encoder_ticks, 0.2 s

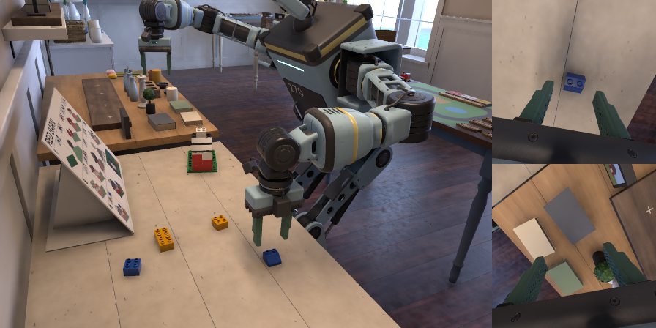R joints 144 47 -99 87 104 -97 -32, 565 -306 244, 1 0 -100, 95 -32 0, 77. L joints 118 71 -92 80 -90 84 -82, 520 537 64, 0 0 -100, -100 2 0, 54. Torso joints 325. Base. Camera 857 1115 561, -38 -81 -44, -91 41 3
3688,2585,918,3032,3233,944,1683,77,3391,2857,1003,2962,1021,2999,1115,54,325,0,0,2048

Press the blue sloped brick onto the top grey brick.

3687,2585,918,3032,3233,944,1682,77,3386,2859,1002,2947,1020,2990,1104,54,325,0,0,2048
